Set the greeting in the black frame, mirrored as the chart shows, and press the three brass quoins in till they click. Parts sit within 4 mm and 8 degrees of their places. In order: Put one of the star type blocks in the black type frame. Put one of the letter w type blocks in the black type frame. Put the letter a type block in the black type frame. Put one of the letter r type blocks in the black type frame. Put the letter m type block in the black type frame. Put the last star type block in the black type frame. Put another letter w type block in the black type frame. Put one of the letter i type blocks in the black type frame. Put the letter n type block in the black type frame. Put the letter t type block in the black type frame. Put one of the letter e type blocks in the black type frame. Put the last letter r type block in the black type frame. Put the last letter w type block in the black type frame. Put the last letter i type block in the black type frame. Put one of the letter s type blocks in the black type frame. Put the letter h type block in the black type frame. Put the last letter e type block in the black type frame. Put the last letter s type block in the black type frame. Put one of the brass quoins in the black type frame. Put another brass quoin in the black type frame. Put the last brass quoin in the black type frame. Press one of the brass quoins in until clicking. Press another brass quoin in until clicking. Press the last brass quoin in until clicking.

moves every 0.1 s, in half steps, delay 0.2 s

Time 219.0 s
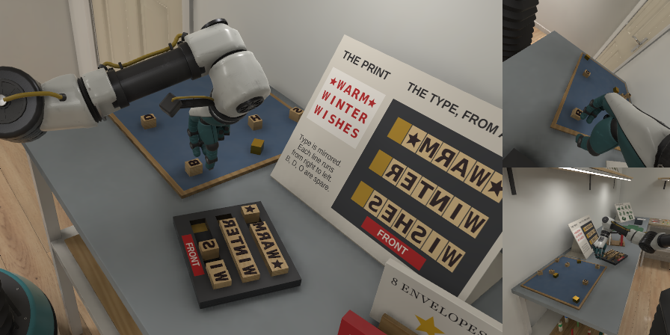C537 R487638439500600500459500591028t515525625i524568626m506568625r490540566l478540560e423595403

hold
hold
hold
hold
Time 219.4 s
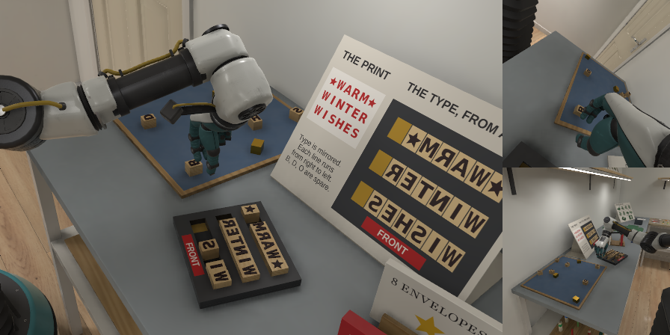C537 R488638439500600500459500591028t515525625i524568626m506568625r490540566l478540560e423595403

hold
hold
R506494524500520500500
R519494551500540500500
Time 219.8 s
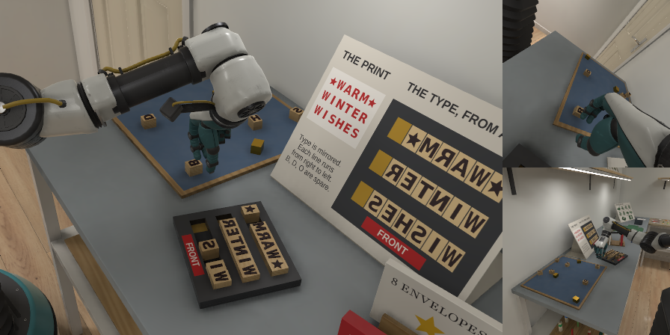C537 R488638438500600500459500591028t515525625i524568626m506568625r490540566l478540560e423595403

R529496576500560500500
R538496589500572498500
R540496595500578498500
R541496599500580498500
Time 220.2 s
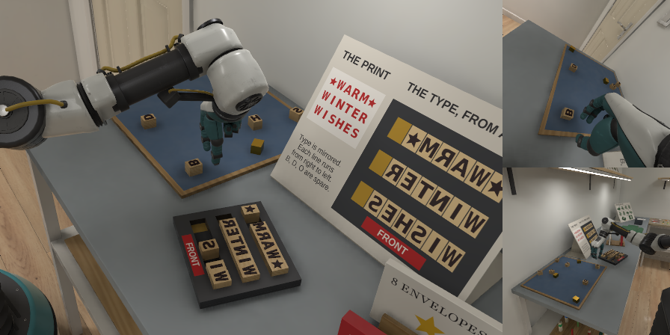C537 R493638450500600500490500599028t515525625i524568626m506568625r490540566l478540560e422599407

R541494599500582498500
R543496599500582498500
R543494597500580498500
R541496597500580498500
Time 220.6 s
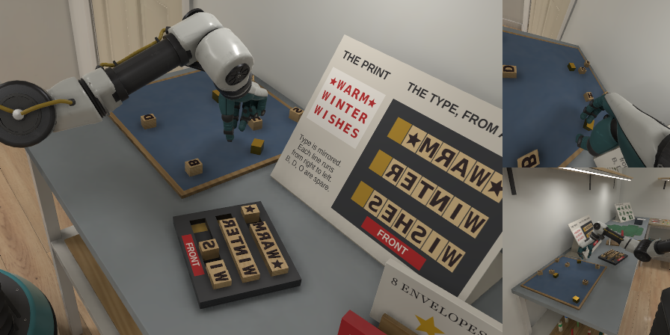C537 R502638470499600500545501589028t515525625i524568626m506568625r490540566l478540560e419606424

R535494581500568498500
R526496566500554498500
R515494539498534496500
R506496520498516498500
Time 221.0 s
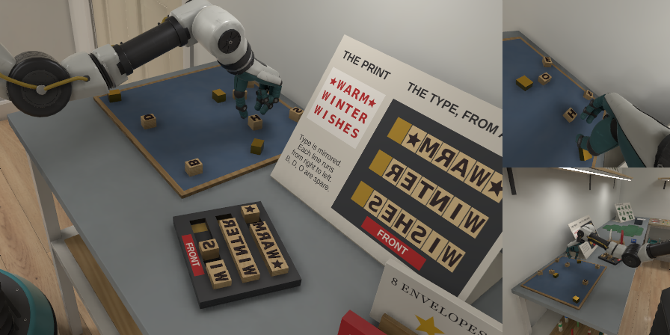C537 R511638488499600501584501555028t515525625i524568626m506568625r490540566l478540560e418601447

R500496504500506498500
hold
hold
hold
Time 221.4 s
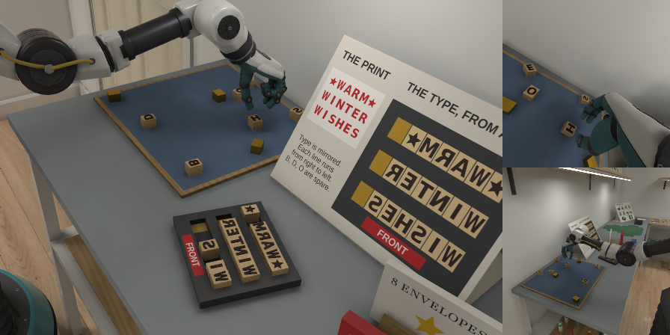C537 R512638492500600500589500545028t515525625i524568626m506568625r490540566l478540560e417600450

R493518511
R487538517
R489548513
R494540505498500500500
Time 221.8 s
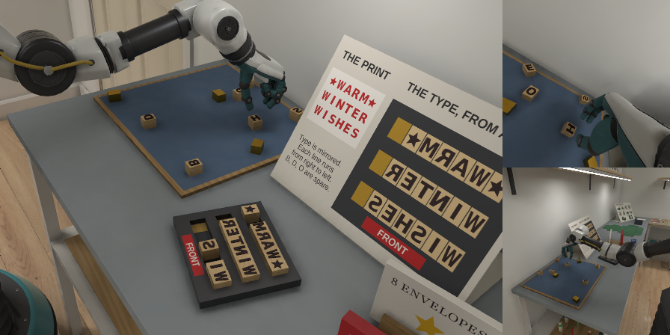C537 R512641493500600500589500545028t515525625i524568626m506568625r490540566l478540560e416601452

R496524500
R496508500
hold
R496498500
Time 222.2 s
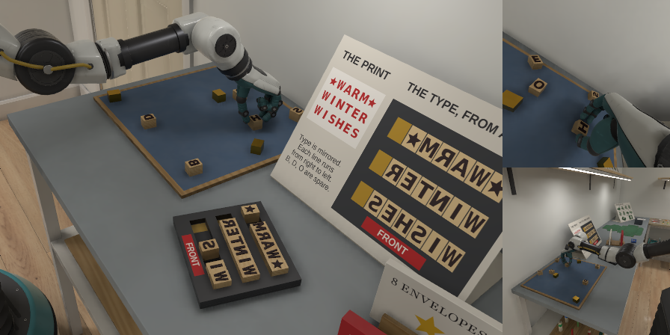C537 R511649494500600499589501545028t515525625i524568626m506568625r490540566l478540560e416601453

hold
hold
hold
Rt500506500i500494500m501495500
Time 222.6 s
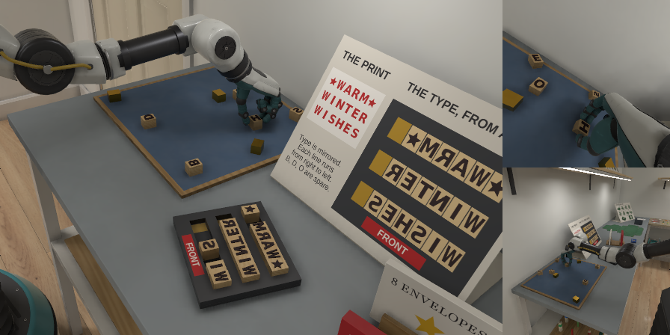C537 R511649494500600499589500545028t515525625i524568626m506568625r490540566l478540560e416601453

hold
Ri500493500m500495500
Rt500500499i500493500m500495500
Rt500504499i500497499m500498499
Rt501511497i499496498m500497498r500500498l501500498
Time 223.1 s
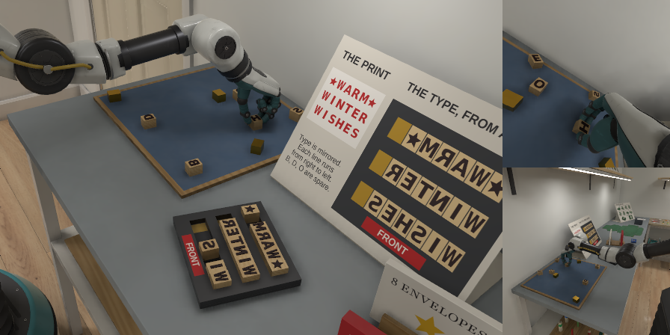C537 R511649494500600499589500545019t515529625i524562626m506563626r490540566l478540560e416601453

Rt502518495i499495497m499496497r500500497
Rm499495498l501500497
R496486498i499492498m500494498r500500497
R496468498t501514496r500500497l500500498
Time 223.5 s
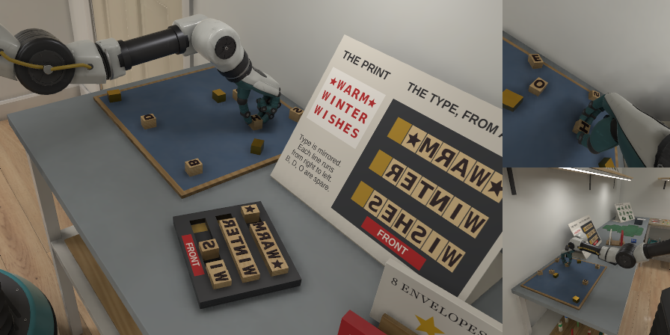C537 R511649494500600499589500545017t515531624i524563625m506563625r490540563l479540557e416601453

R496456496502502500500l500500498
R495452492502504500500r500500497l500500498
R492462475500512500500
R486478451500526500500t502514496r500501497l500501498
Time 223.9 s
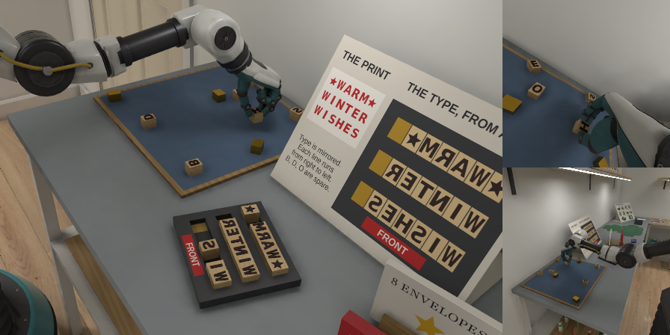C537 R511642494500600500590500544017t515531624i524562626m507563625r490540560l479540555e416601451

R479494424502540500500
R473498400502554500500
R470498386502562500500i498492497r500501498l500501498
R468498382502564502500
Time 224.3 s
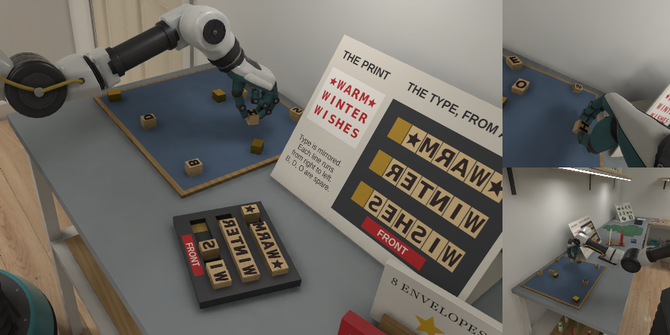C537 R507640479500600501598499518017t515531624i524562626m507563625r490541558l478541553e412611441

R467498380502564502500
R470498382502564500500r499502499
R469498380504564500500
R470498382504564500500
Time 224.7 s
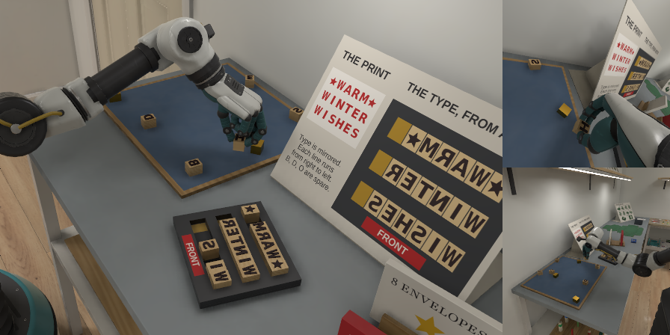C537 R501640455501600503596500472017t515531624i524562625m507563625r490542556l478542551e408618424

R469500380504564500500
R469502380504564498500
R468502382506564495500
R467502380506564495500
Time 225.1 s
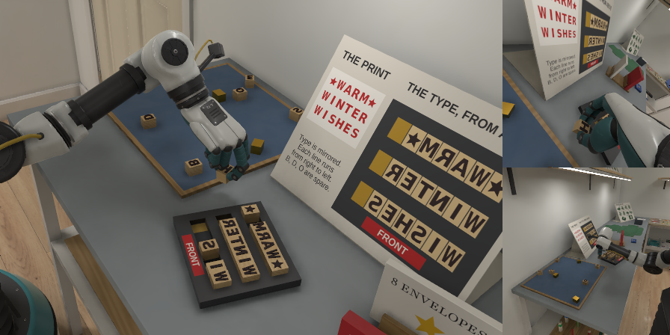C537 R495641430505600506574500433017t515531624i524562625m507563625r490543556l478542551e407617405

R470500392503558494500
R476500412501548494500
R481500439502534496500
R489498465502520498500
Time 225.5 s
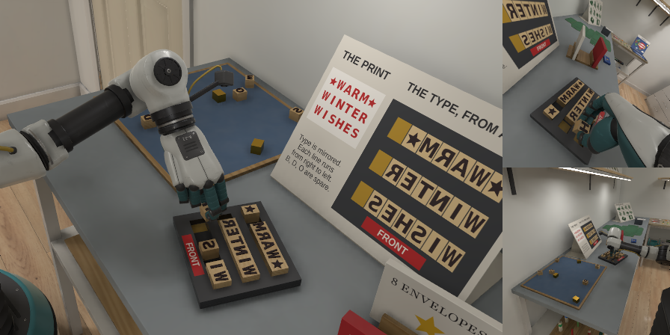C537 R490642408512599505541500409017t515531624i524562625m507563625r490543556l478542551e406609386

R495496486500510500500
hold
hold
hold
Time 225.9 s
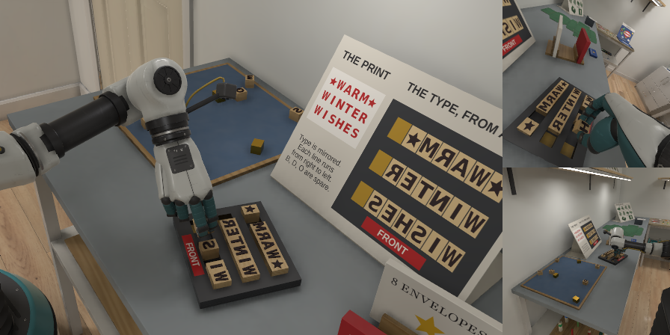C537 R489642403513599505532500405017t515531624i524562625m507563625r490543556l478542551e406606382

hold
R500508502500504500500
R504518502498506502500
R507516489
R510504475
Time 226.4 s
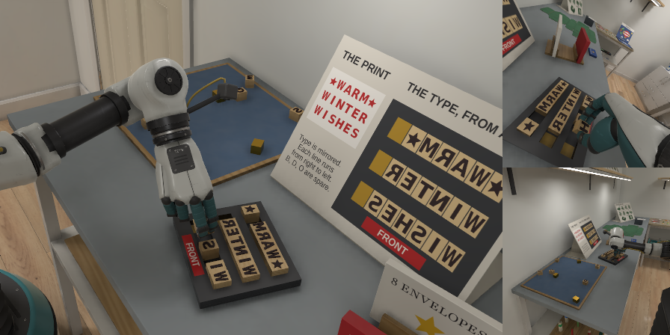C537 R489644403513599504530500405017t515531624i524562625m507563625r490543556l478542551e406609385

R509496469
R508494473
R504496482
R501496488
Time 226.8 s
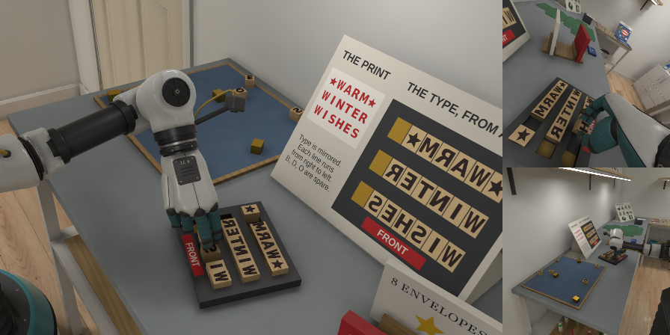C537 R491645398512599503529500404017t515531624i524562625m507563625r490543556l478542551e406606382

R499496494
R498496500
R491496517
R487494531
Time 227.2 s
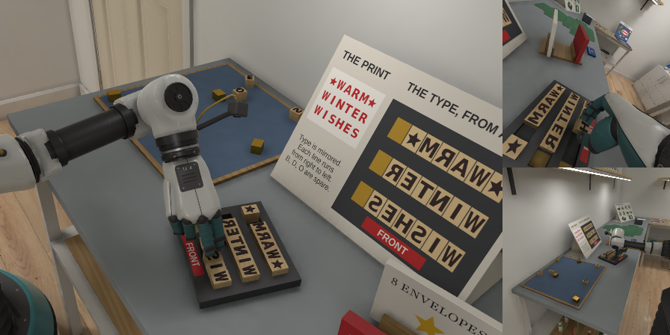C537 R492645396512599503529500404017t515531624i524562625m507563625r490543556l478542551e406604381

R487496533
R490500523
R495506510
R496510502
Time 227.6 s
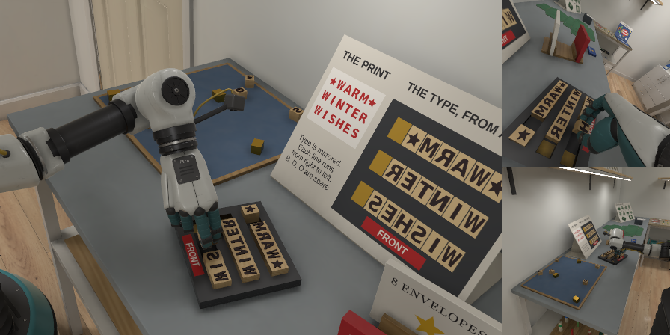C537 R490645401512599503529500404017t515531624i524562625m507563625r490543556l478542551e406609385

R492508499
R490502499498500502500
R498500498495502514500
R506504503492502525500
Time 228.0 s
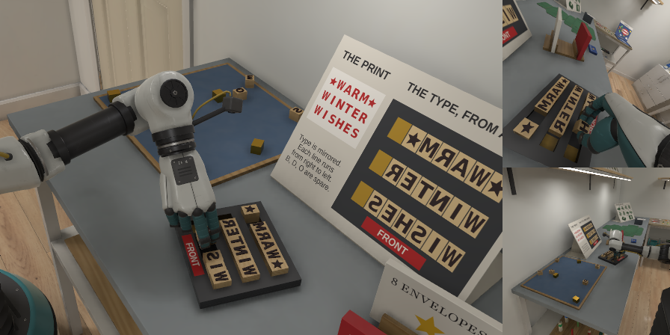C537 R489648402512599503529499404017t515531624i524562625m507563625r490543556l478542551e405610386

R507506505494500521500
R500506504t502514496m499493497
R498502500
hold
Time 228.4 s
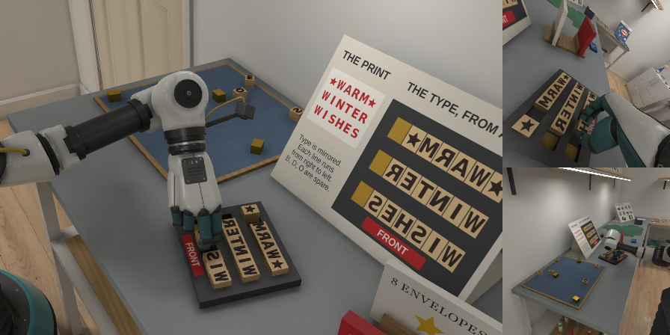C537 R490649402499600499529500404017t515531624i523562625m507563625r490543556l478542551e408612396

hold
Rt501510497i499494498m500495498
Rt500504499i500498499m500498499
Rt500499500i500501500m500501500
